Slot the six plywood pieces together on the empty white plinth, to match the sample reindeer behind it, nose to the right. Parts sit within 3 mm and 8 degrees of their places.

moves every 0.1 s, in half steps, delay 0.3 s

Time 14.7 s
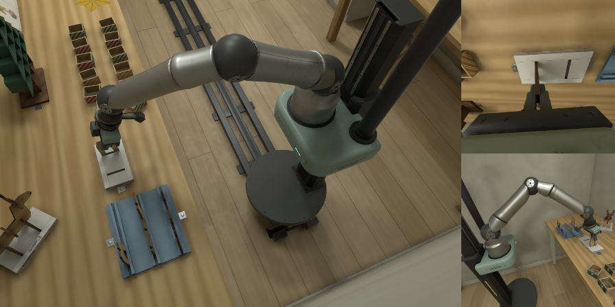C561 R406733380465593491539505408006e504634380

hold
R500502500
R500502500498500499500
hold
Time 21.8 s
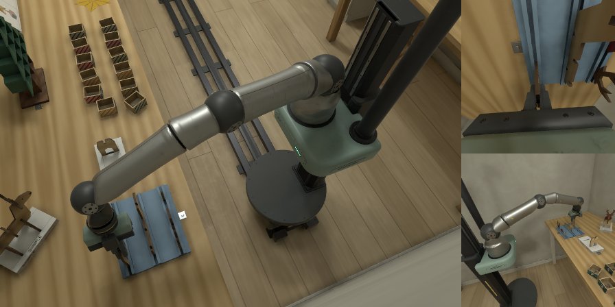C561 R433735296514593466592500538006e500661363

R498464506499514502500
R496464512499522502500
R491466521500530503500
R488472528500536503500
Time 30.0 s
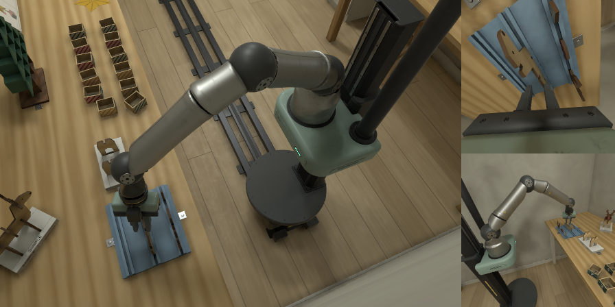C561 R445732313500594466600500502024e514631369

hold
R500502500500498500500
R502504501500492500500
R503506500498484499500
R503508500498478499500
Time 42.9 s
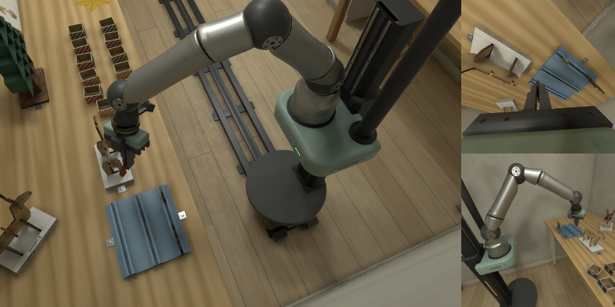C561 R430713357484595474585500448005e519616385

R463498537500536500500
R468506534502536501500
R475510526502536501500
R482514519500532500500
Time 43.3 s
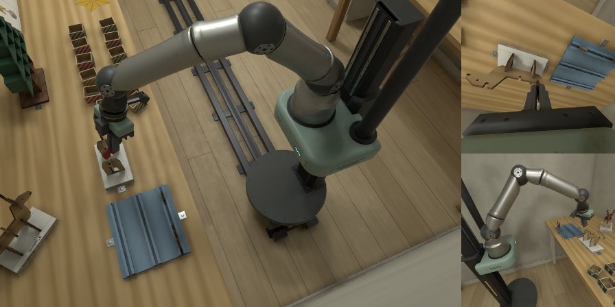C561 R421711366478595478569500428005e517618383

R486514514500528500500
R492510507500520500500
R499508502500510500500
R500504500500504500500
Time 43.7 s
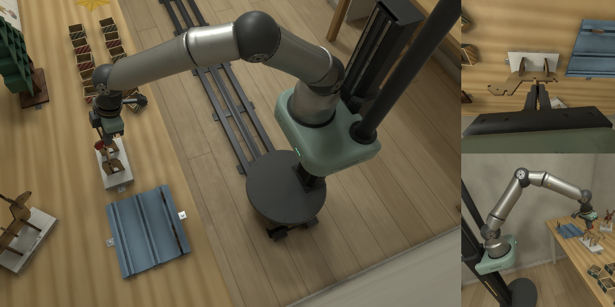C561 R415713372473595485548500412005e515622381

hold
hold
R499506502
R500514500500500503500
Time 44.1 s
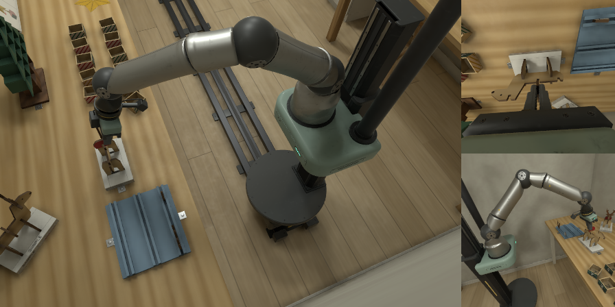C561 R414714373472595488539500408005e514623379

R500520500
R503520500500500500500
R502520501
R500520500
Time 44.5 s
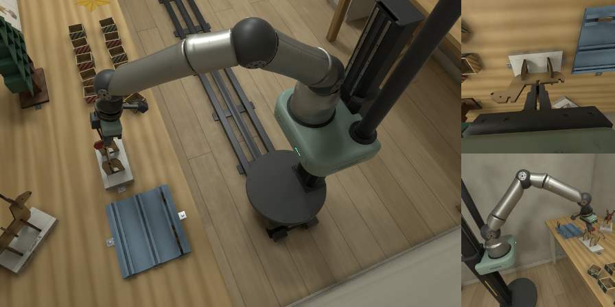C561 R414717373471595488539500408005e514623379

R500524500
R500528500e492514491
R500524500
R500516500
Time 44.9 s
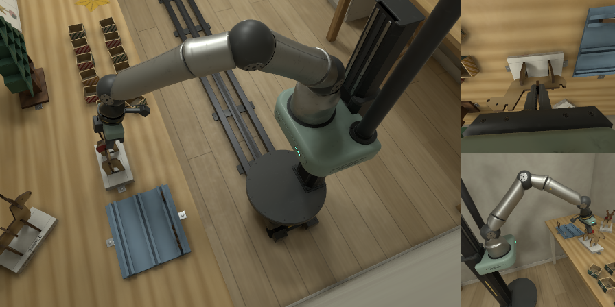C561 R414721373471595488538500408005e513625378

R499508502
hold
hold
R501502498500500500519
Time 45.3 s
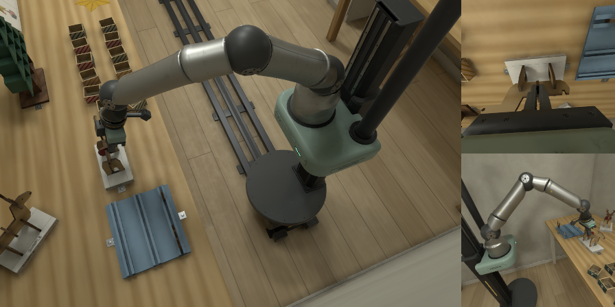C561 R414726373471595488538500408005e511627377

hold
hold
hold
hold
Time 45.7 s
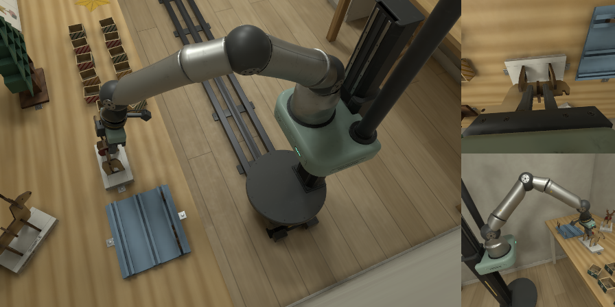C561 R415726373471595488538500408024e511627377

hold
R499494502
R500488500
R501482498500496500500
R502476497500492500500
R507474495500484500500
R513478490500476500500
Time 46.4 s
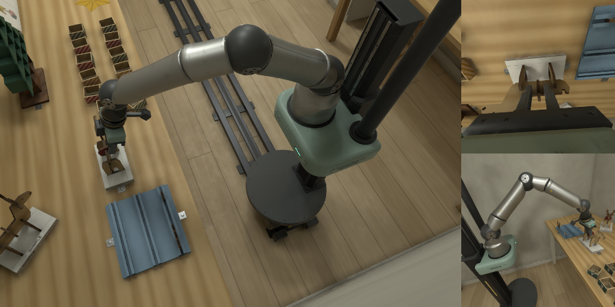C561 R415724373471595488539500408024e512626378

R521486483500472500500
R527492478500468500500
R536500470500464500500
R541504464500464500500
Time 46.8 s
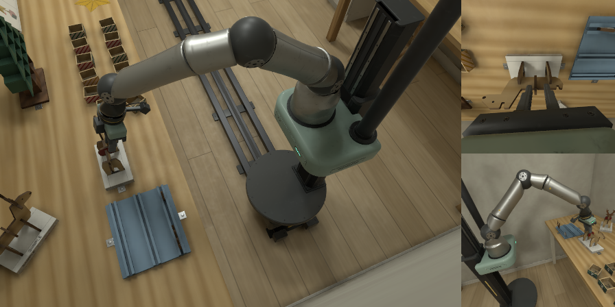C561 R416719372472595485549500413024e513623380

R547508460501466498500
R551512461501466498500
R554516458498464499500
R555518457498464499500e514490498
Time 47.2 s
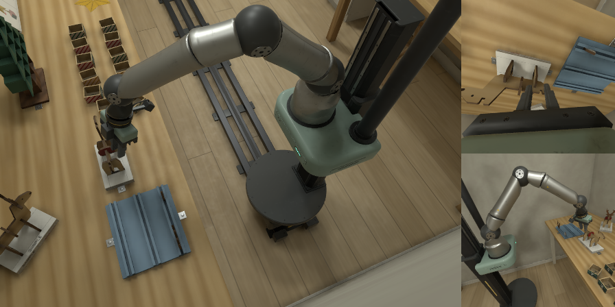C561 R425719364478595477573501431024e517618383

R554520458500466500500
R554522458500466500500
R550522463500466500500
R546524465500466500500
